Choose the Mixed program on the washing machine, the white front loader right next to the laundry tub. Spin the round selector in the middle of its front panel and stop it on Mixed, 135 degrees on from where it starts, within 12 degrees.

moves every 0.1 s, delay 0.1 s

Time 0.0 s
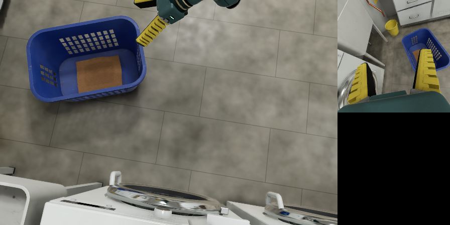C578 R472673346422561485492514599092e528652426

hold
R500502500
R500509500e500509500
R500517500e500518500
R500523500e500522500
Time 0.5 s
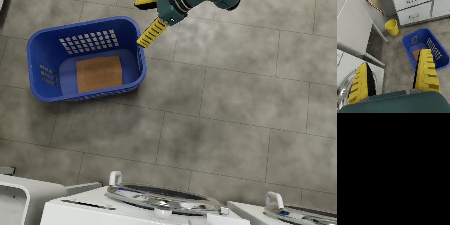C578 R472677346422561485492514599092e528656426

R500526500e500521501
R500524500e500521501
R500521500e500521500
R500520500e500521500
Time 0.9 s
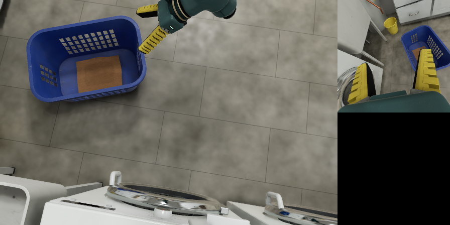C578 R472688346422561485492514599092e528666426

R500518500e500521500
R500511500e500518499
hold
R500500500
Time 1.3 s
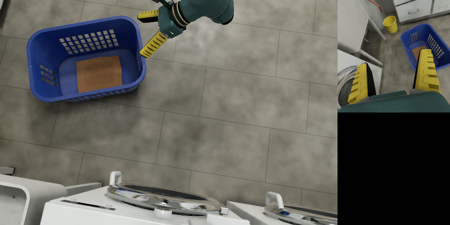C578 R472693346422561485492514599092e528673426

hold
hold
hold
R502502491499497499500
R505504479498494497500
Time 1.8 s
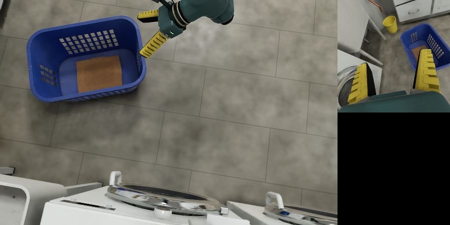C578 R472693346422561485492514599092e527673425

R508507465496490495500
R511509455495487493500
R512509450493487492500
R512509448492487492500
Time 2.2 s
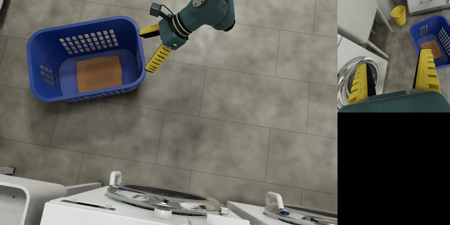C578 R476696329431565470478521595092e527677416

R512509448491487492500
R513509448491487492500
R513509447490487492500
R512508447488487492500
